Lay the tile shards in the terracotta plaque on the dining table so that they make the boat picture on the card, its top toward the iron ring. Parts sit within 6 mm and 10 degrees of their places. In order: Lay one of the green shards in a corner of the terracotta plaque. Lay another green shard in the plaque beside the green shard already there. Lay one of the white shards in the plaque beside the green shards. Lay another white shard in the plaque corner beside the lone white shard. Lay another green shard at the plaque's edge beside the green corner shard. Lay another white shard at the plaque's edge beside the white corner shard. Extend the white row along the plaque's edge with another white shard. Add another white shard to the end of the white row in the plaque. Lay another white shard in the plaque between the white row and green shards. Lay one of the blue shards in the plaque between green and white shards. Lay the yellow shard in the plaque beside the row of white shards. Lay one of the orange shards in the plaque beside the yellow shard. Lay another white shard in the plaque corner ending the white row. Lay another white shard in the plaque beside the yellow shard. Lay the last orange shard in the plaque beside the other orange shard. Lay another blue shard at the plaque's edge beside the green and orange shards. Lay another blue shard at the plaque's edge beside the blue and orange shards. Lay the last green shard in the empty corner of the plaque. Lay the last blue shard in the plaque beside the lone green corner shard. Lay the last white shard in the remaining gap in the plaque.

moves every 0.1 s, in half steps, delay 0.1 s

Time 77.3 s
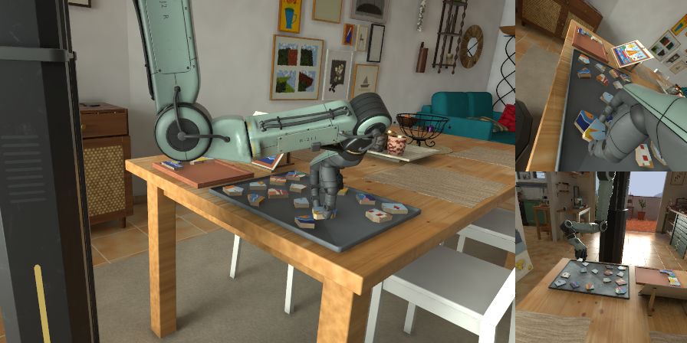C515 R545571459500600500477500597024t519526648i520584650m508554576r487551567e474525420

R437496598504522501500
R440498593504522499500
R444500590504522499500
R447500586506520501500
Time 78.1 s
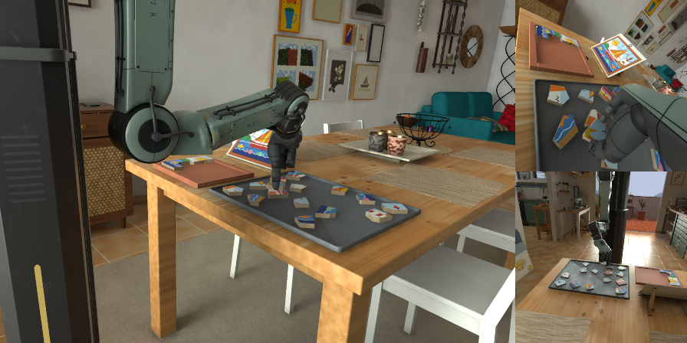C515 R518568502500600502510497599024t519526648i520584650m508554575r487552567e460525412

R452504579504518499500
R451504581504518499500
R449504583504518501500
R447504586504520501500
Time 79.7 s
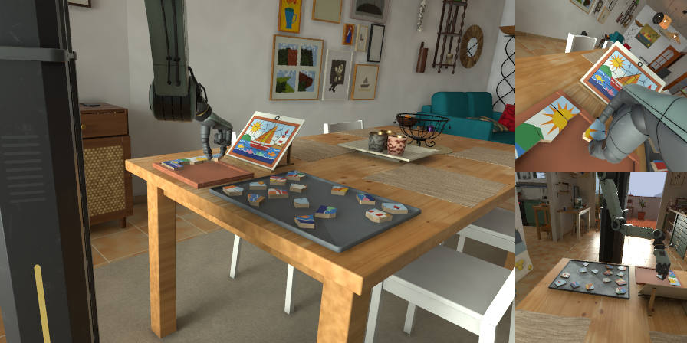C515 R467572581506600507566491574024t519526648i520584650m508554575r487552567e459512469

R487504522502504500500
hold
hold
hold
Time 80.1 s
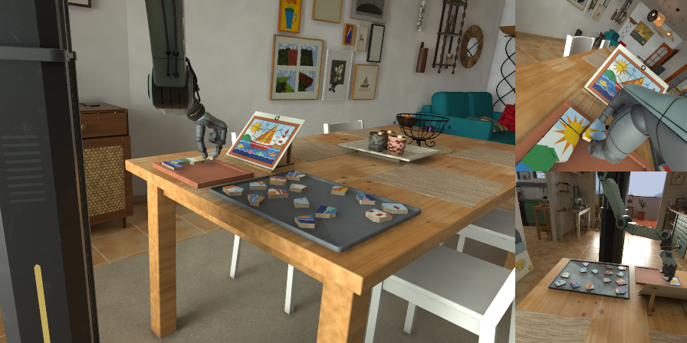C515 R464572585507599507569490572024t519526648i520584650m508554575r487552567e458510472

R502504502
hold
hold
R502510500
R502518498
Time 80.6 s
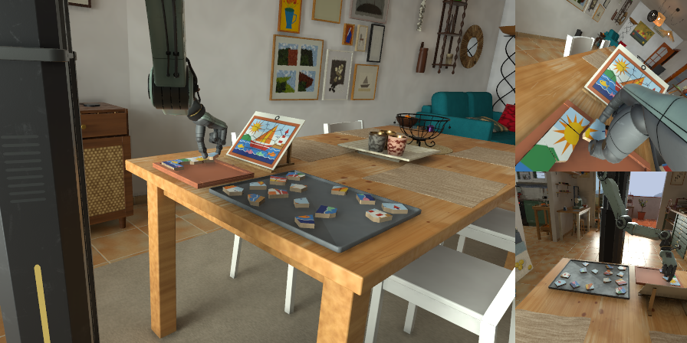C515 R464573585507599508569490572024t519526648i520584650m508554575r487552567e458510472

R502522500
R502520500
R502516502
R502516502
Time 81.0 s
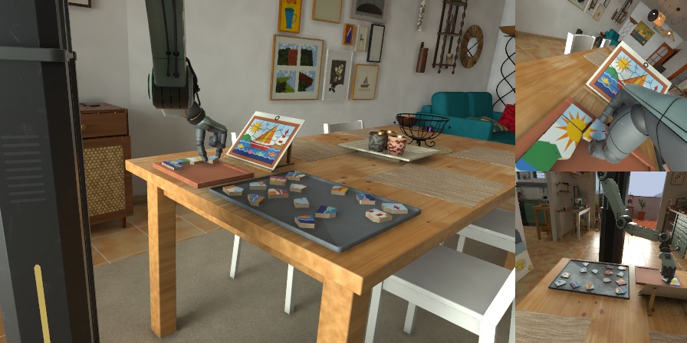C515 R465576585507599507569490572024t519526648i520584650m508554575r487552567e458509473

R501510504
R499506506
hold
hold
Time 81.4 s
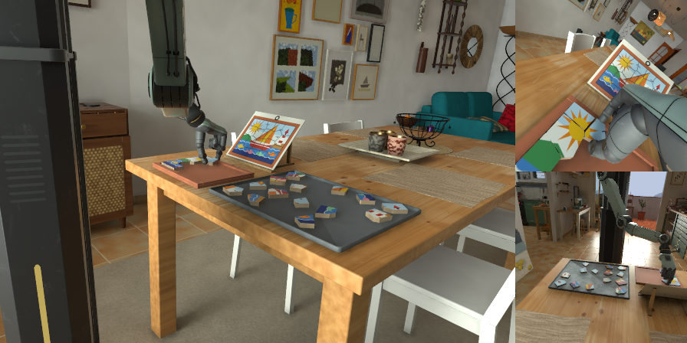C515 R464578586507599507569490572024t519526648i520584650m508554575r487552567e458509474

hold
Rt501506499i501494499
Rt499500500i500499500
Rt500499500i500501500
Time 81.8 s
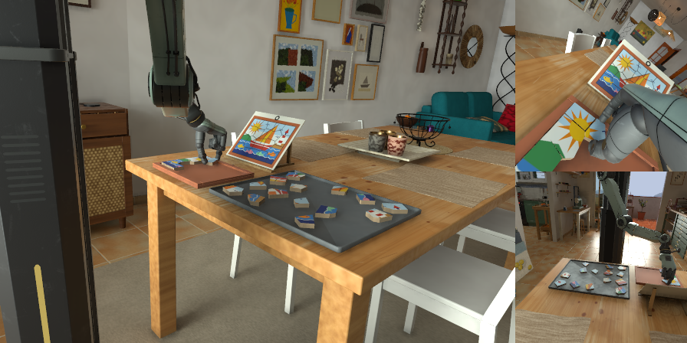C515 R464578586507599507569490572025t519525648i520584650m508554575r487552567e458509474

hold
Rt500499500i500501500
Ri500501500
Rt500497500i500503500
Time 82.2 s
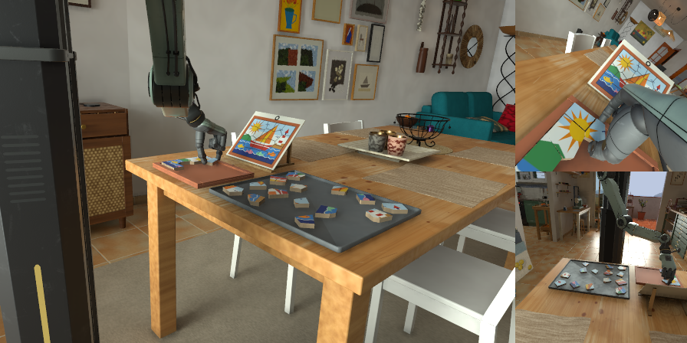C515 R464578586507599507569490572028t519523649i519587650m508554575r487552567e458509474

Rt500498500m500500501r500500501
Rt500499500i500503500m500499506r500498505
Ri500501500m500499507r500498506
R502498500m500500507r500499506
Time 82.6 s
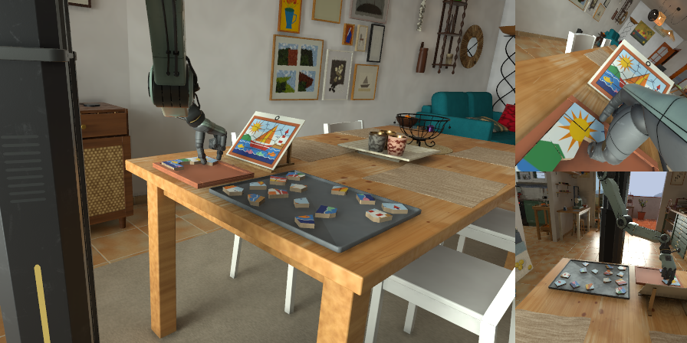C515 R464578586507599507569490572031t519522649i519590650m508553579r487551570e458509474

R502492500t501501500m499500507r500499507
R511484490500502500500m499500506r500499506
R522478476498506500500m500499505r500498505
R536478460498510502500m500500502
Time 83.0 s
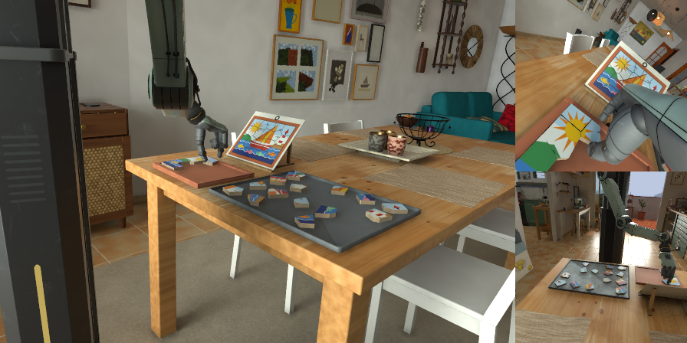C515 R466575584507599507570490571030t519522649i520590650m508553587r487549578e458510472

R549480443498514502500m500500502
R563486429498518502500
R572490419498520502500
R577496412496520501500
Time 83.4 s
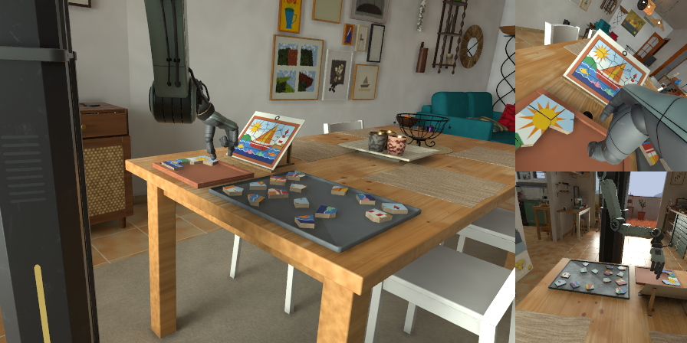C515 R479569568506600506579492561030t520522649i520590650m508553589r487548580e463518457

R576498410496520501500
R576500410496522503500
R576502410496522503500
R578502410498522502500
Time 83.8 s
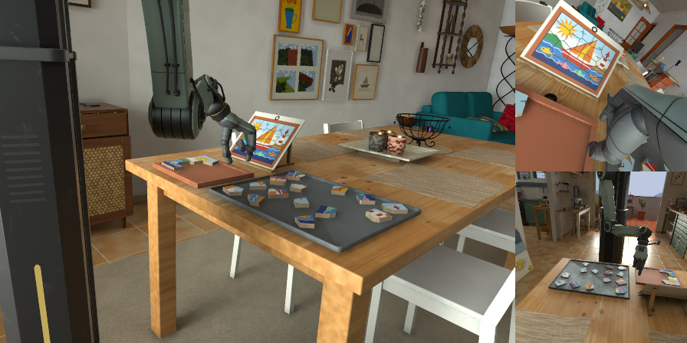C515 R493568550505600504587494550030t520522649i520590650m508553589r487548580e466522446

R578504410498522500500
R576506410496520501500
R576508410496520503500
R579508412498522502500
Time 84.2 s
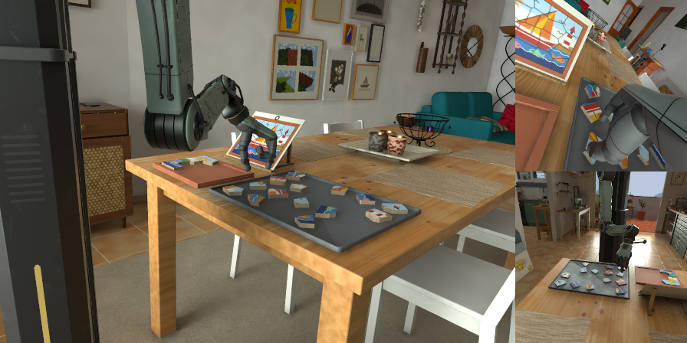C515 R512569527503600502594497534030t520522649i520590650m508553589r487548580e468525429

R579510412498522500500
R578512410496522501500
R576516410496522503500
R570518420498520502500
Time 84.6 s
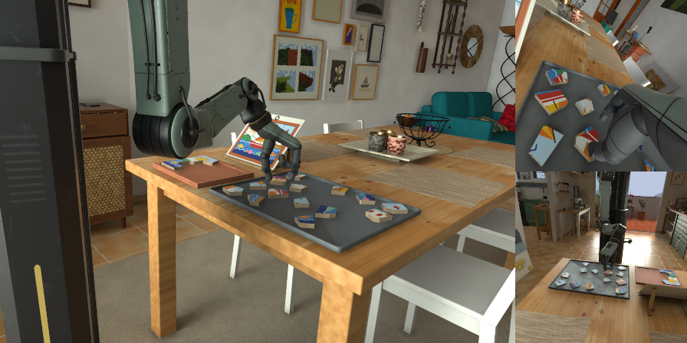C515 R528570507501600501598499518030t520522649i520590650m508553589r487548580e467525419

R560518431498516500500
R546518448498512500500
R531514468500508498500
R517510483498504498500
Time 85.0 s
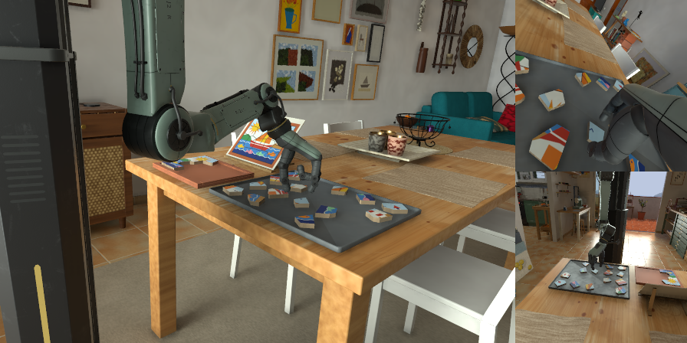C515 R537573495499600501600501509030t520522649i520590650m508553590r487548580e465525416

hold
hold
hold
hold
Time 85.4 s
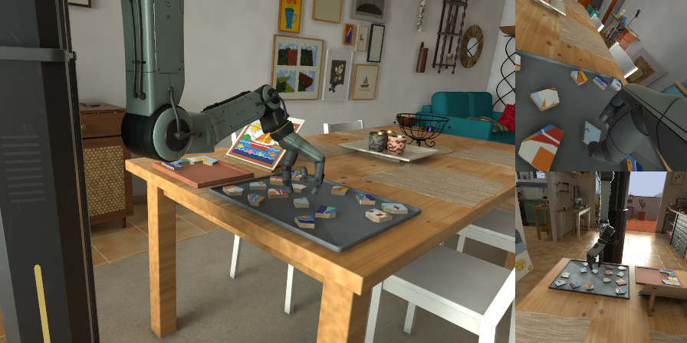C515 R539573494500600500600500508030t520522649i520590650m508553590r487548580e465525416

R502516502502502500500i500499500
R504528501
R504530501500500500500
R502526502t500501500i500498500
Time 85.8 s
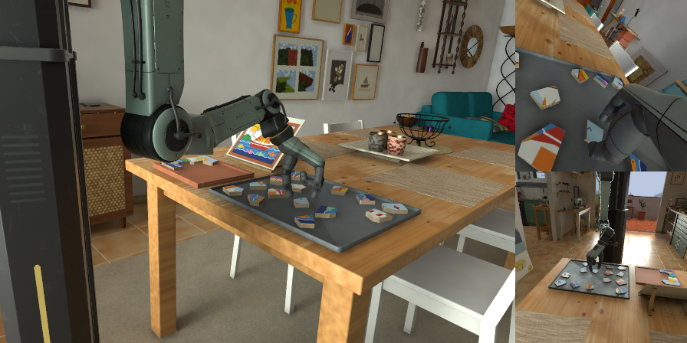C515 R539577494500600501600500507029t520522649i520590650m508553590r487548580e464525416

R502520502t500503500i500497500
R502514500t500507499i500493499m500500498r500501498
Rt500501500i500499500m500500501r500501500
Rm500500501
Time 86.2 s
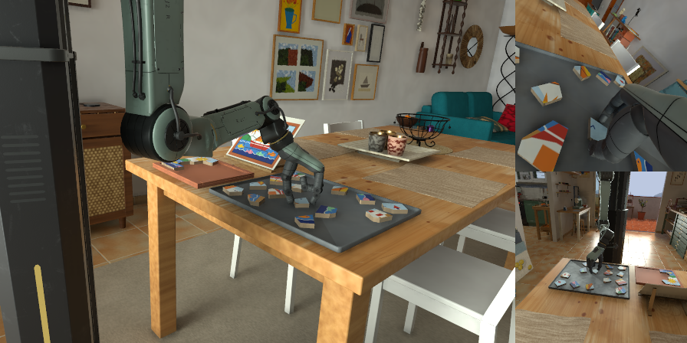C515 R539580494500600500600500508025t520526648i520587650m508552590r487549579e464525416

R502504502t500499500i500499500m500500501r500500501
Rt500504500i500495500
Rt500508500
Rt500509500i500495500
Rt500499500i500498500
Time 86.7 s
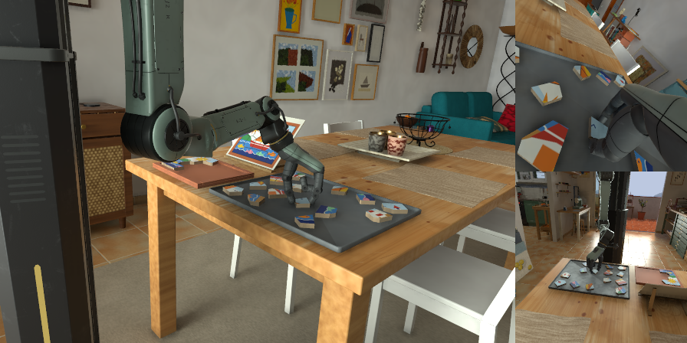C515 R539580494500600501600500508018t520530649i520583650m508552589r487549579e464525416

Rt500501500i501494499
Rt500505499i501490498m500500497r500500497
Rt501510498i501489497m500500496
Rr500500496
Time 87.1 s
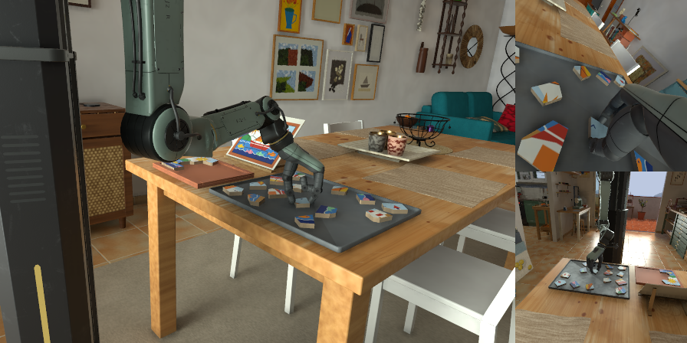C515 R539580494500600501600500508018t519529649i520580650m508552587r487549577e464525416

Rt501512498i501489498m500500496r500500497
Rm500500496r500500497
Rm500500496r500500497
Rm500500496r500500497
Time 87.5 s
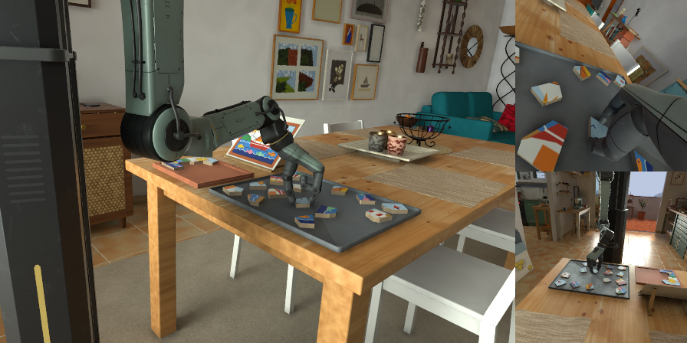C515 R539580494500600501600500508017t519530649i520581650m508552582r487549574e464525416

R500502500m500500496r500501497
R500494502
R499482506m500500497r500501497
R489472518500496500500
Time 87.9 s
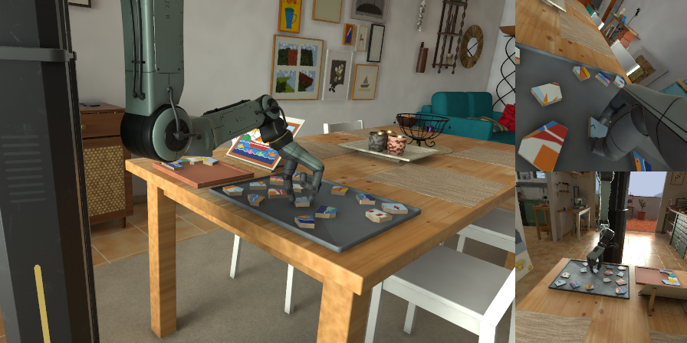C515 R539578494500600501600500507017t519530649i520581650m508553578r487550570e465525416

R475468534500492498500m500501498r500501497
R460472555500488498500
R447478570500484498500
R437484583500482498500
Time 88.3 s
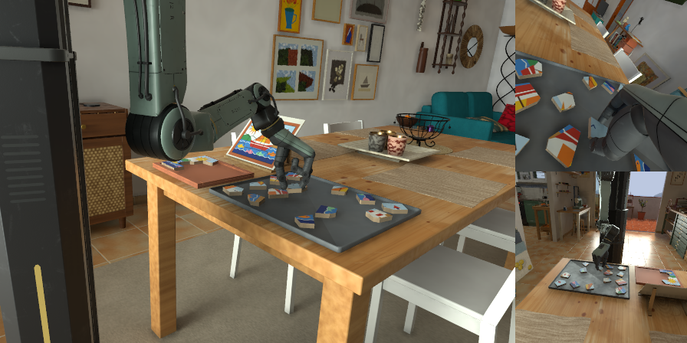C515 R530571506502600501599497516018t520530649i520581650m508553576r487551567e466525419

R430492591502480498500
R426496593502478498500
R426498593502478500500
R426500595502478500500
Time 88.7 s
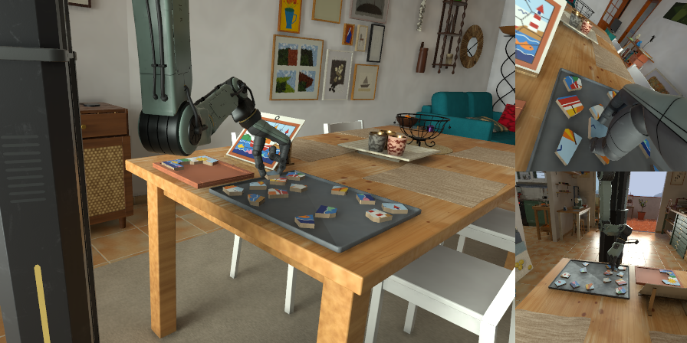C515 R514569526505600501595495532018t520530649i520581650m508554576r487551567e468525429

R428502595502478498500
R426504595502480498500
R426506593502480500500
R426506593504478499500
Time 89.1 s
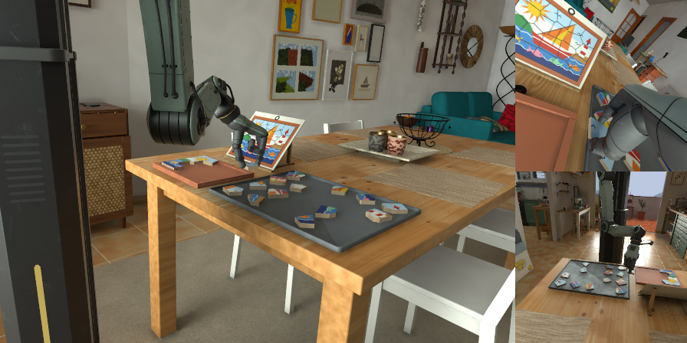C515 R497569547507600503588492546018t520530649i520581650m508554576r487551567e467522443

R428508595504478499500
R428512595504478497500
R430514593504478497500
R438514579502482500500
